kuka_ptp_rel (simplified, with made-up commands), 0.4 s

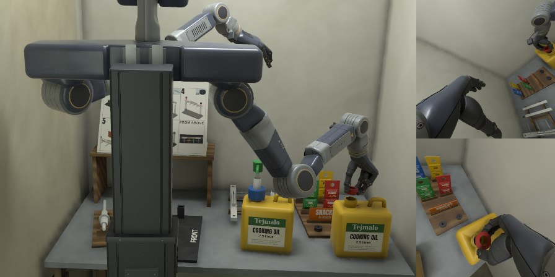R joints 83 41 -33 74 21 -88 14, 330 -636 225, -6 28 -96, 45 -85 -28, 30, tips 15 25 125, 24 70 126, 6 68 125, -10 41 59, -21 41 53. L joints -43 101 -13 16 26 -67 -40, 560 -319 582, 36 -10 -93, -14 98 -16, 96, tips 15 12 123, 21 -106 124, 4 -106 125, -13 -107 122, -28 -104 102. Torso joints 698. Base. Camera -1290 -114 859, 96 -3 -28, -2 -100 2

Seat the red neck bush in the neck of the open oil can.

R: PTP_REL {A1 0.09, A2 0.03, A3 0.15, A4 0.21, A5 0.24, A6 -0.24, A7 -0.05}
R: GRIP(14.4)
L: PTP_REL {A1 -0.01, A2 0.01, A3 0.00, A4 -0.06, A5 0.00, A6 0.04, A7 -0.01}
